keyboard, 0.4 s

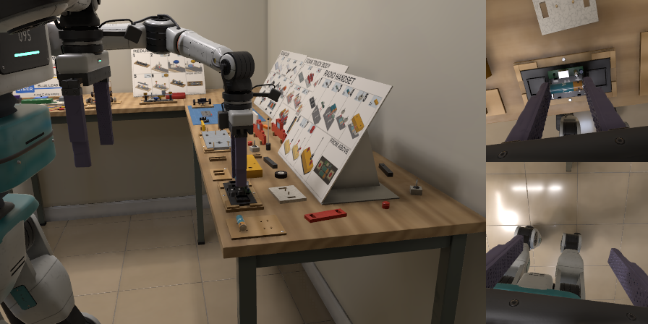R -266 208 758, 0 100 0, 1 0 -100, 128. L -16 349 988, -1 100 0, 17 0 -99, 50. Base. Camera 401, -1 30 95, 100 2 0

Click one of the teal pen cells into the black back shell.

L> f12 x3
